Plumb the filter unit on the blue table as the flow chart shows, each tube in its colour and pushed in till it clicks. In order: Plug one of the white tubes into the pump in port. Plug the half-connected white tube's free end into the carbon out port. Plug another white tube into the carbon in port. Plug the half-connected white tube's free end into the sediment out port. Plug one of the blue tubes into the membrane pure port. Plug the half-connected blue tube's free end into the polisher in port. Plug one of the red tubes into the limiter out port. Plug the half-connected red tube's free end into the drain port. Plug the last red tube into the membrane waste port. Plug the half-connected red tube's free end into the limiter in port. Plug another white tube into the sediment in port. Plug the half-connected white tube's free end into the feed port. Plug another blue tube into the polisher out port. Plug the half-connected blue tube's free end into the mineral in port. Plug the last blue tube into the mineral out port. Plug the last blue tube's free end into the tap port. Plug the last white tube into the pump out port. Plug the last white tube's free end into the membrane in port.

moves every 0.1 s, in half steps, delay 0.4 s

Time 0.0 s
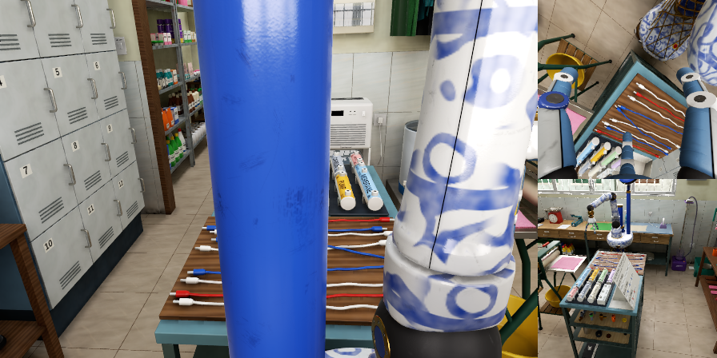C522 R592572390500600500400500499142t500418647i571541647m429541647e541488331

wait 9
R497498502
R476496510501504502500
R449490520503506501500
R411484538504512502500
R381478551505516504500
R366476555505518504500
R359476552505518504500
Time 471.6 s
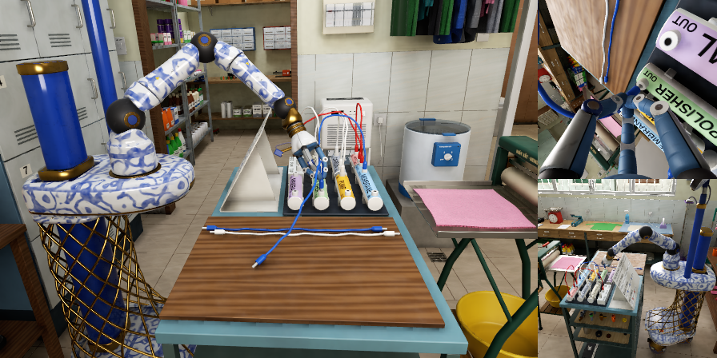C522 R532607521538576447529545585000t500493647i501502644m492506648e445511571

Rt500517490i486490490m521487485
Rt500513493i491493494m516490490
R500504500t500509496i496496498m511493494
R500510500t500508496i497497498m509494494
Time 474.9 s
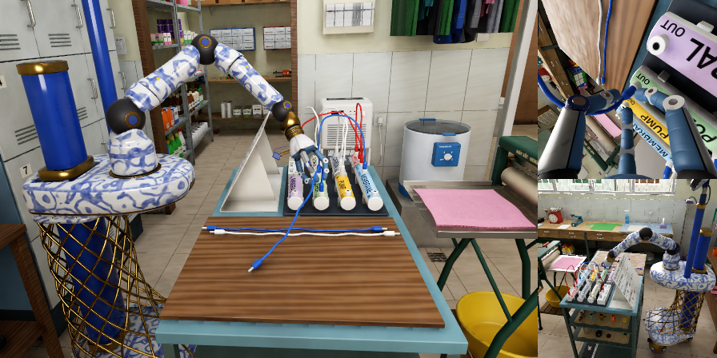C522 R531610523538576447529545585026t500479647i518510647m482510647e444512573

R465424416504454555500
R450454402505452557500
R437480393505452557500e499484419
R432496387505450557500
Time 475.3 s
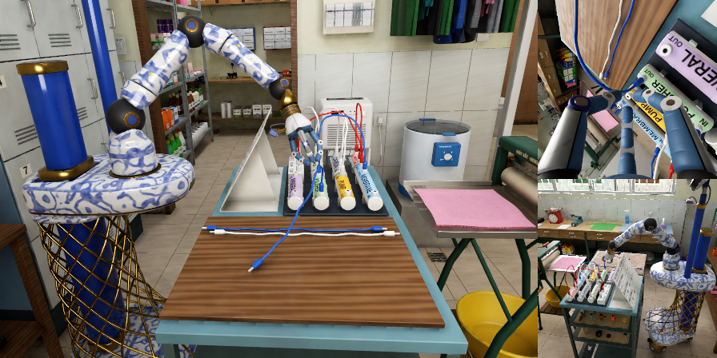C522 R527592523533582453510547588020t500482646i515509647m484509646e438497560

R432512387505452557500
R435522385504452555500
R445536386504452555500
R456550385503454554500
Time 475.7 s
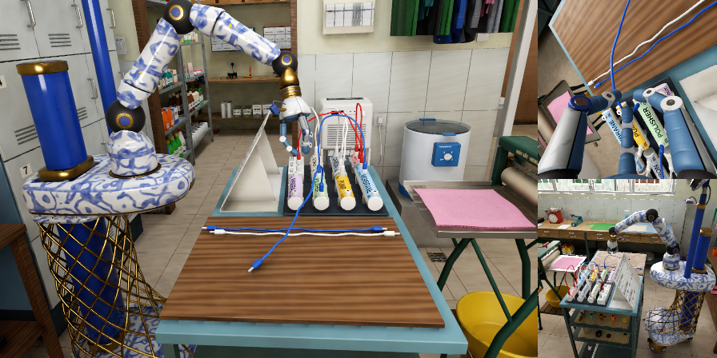C522 R518581507515591463468540586021t500482647i516509647m484509647e436488539

R469566388502456552500
R480580394503458549500
R485588407500464544500e556584433
R489592421498470536500e545586430
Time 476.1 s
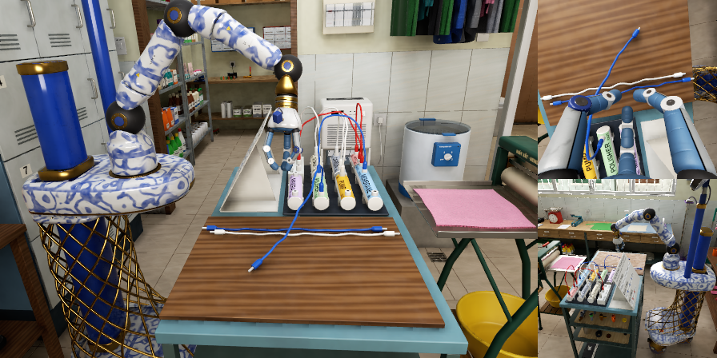C522 R502585481487594467425512565021t500482647i516509647m484509647e441492525

R493592448495480526500e536580451
R495586475489490518500e535572480
R498568492489496509500e527552498
R499548498491498505500
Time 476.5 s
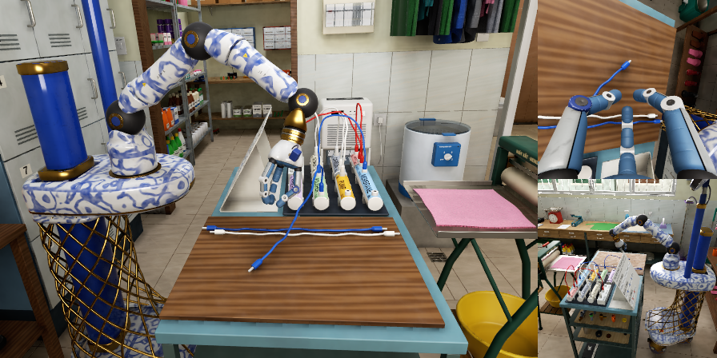C522 R496598461466587464411483542021t500482647i516509647m484509647e454508512

R500522500
R500508500
R500500500
hold
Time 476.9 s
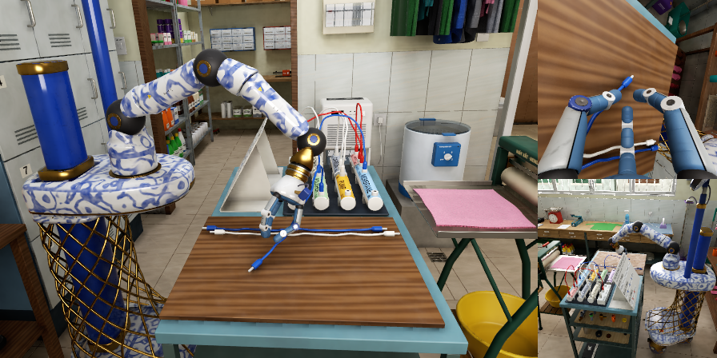C522 R494618451455578456411467533021t500482647i516509647m484509647e461523505

R497502499
R490508492502500499500
R482518485502502496500
R477524481502502496500
